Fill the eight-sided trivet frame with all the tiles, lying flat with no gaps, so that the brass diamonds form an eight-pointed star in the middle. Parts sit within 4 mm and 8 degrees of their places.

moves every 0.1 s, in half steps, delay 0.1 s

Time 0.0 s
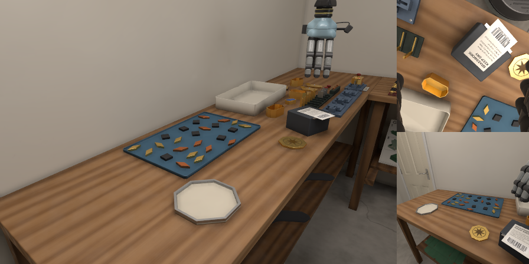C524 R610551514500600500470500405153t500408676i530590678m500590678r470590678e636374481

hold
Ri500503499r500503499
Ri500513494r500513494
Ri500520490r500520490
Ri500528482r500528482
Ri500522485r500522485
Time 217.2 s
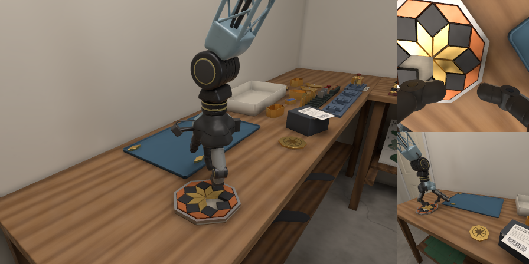C524 R505596407498600504479495598044t500464659i530623658m500531661r470620661e561431367

R471494616506474501500t500492509r500505496
R470500624506472501500t500497503
R473502622506474501500t500501499
R477506604504478502500i500501499
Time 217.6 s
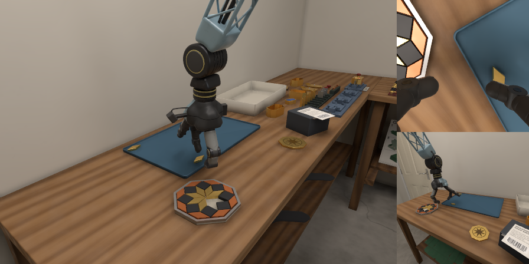C524 R500595428497600507463493593060t500457667i530624658m500540667r470624658e558433379

R482510583504482502500
R487514559504486502500
R491512542503492500500
R494506522501496502500
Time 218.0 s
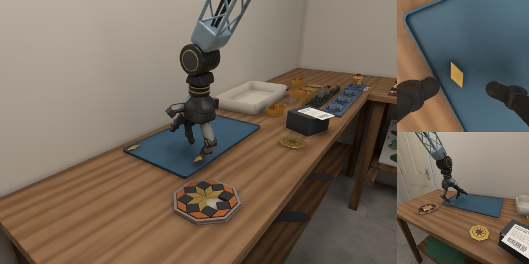C524 R496598444496600509452490587058t500458666i530623658m500540668r470623658e555438393

hold
hold
hold
hold
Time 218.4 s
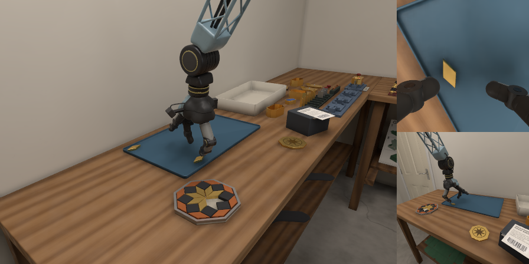C524 R496598445495599509452490587058t500459666i530623658m500540668r470623658e555438394

R496510508500502500500e492512496
R492520513
R494526512500502500500
R499522506
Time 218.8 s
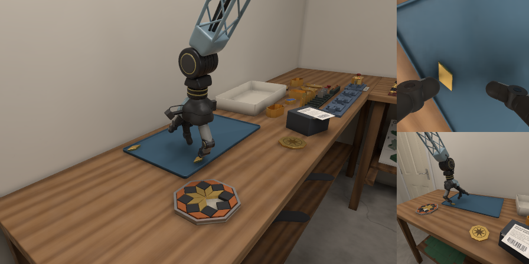C524 R495601447495599509453490587058t500459666i530623658m500540668r470623658e553441394

R501514502
R499510498
R498506501
R498502504
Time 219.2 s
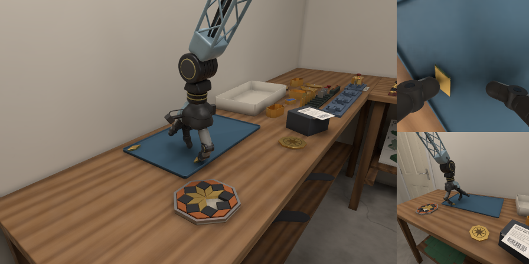C524 R495604447495599509453490588058t500459666i530623658m500540668r470623658e552443395

R493500515
R488500524
R484500529
R484500529
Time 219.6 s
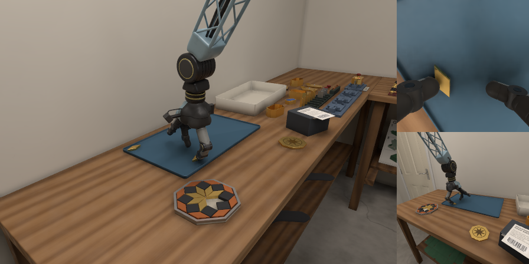C524 R493604451495599509453490588058t500458666i530623658m500540668r470623658e551445397

R490498520
R497494510t500500499
R500486500
R502480496
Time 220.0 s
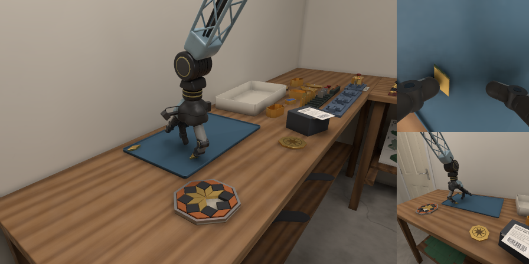C524 R492602454495599509453490588058t500459665i530623658m500540668r470623658e551445398

R507484485496500498500
R512492476492500496500t500500501
R515500474491500494500
R513502478494500495500
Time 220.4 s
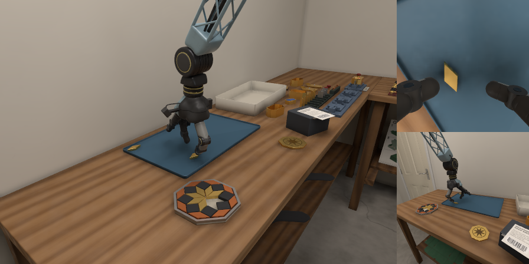C524 R494600450497600505453494588058t500458665i530623658m500540668r470623658e553442398

R508502487495500496500
R502500493
hold
hold
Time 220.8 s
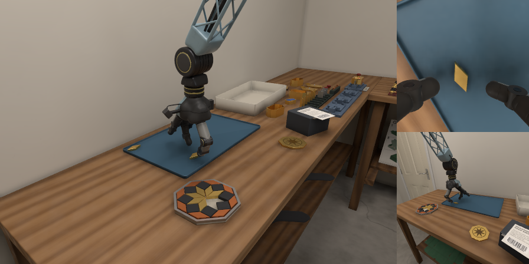C524 R495600448498600503453497588058t500459666i530623658m500540668r470623658e553442399

R500502500t500504494m500496495
R500506500t500505492m500495492
R500506500m500495493
R500506500m500496497
